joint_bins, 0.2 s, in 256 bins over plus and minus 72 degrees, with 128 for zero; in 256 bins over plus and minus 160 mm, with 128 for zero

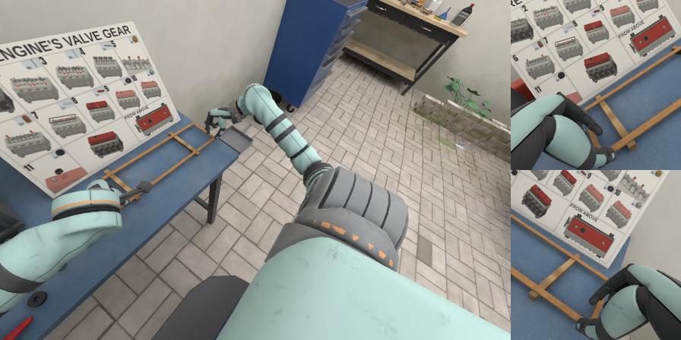R joints 11 48 24 100 92 -87 26, 488 -450 749, -1 30 -95, 100 1 0, 12, tips 13 22 104, 13 56 105, 5 37 63. L joints 75 17 -69 100 53 -101 131, 485 -125 749, 1 -31 -95, -100 -2 0, 11, tips 13 -23 105, 13 -56 105, 5 -37 62. Torso joints 136. Base. Head -56 45. Camera 178 -70 1233, 18 -59 -79, -80 -56 23

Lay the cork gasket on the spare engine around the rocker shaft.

128 125 128 125 126 131 123 36 128 128 128 128 128 128 128 128 128 126 128 126 127 124 131 127 36 128 128 128 128 128 128 128 128 128 128 128 128 128 128 128
